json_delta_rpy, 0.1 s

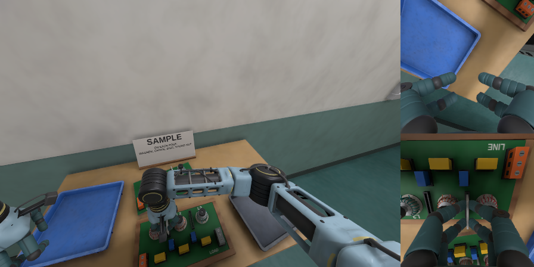R 358 63 60, 0 0 -100, -10 99 0, 0, tips 19 -6 130, 19 8 130, -19 7 131, -19 -6 131. L 320 358 174, 0 0 -100, -82 -57 0, 30, tips 19 23 109, 19 -23 109, -19 -23 109, -19 23 109. Base. Camera 139 -14 589, 80 -15 -58, -19 -98 0

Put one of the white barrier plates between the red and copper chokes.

{"right": {"position": {"x": 0.2, "y": 0.0, "z": -1.8}}}
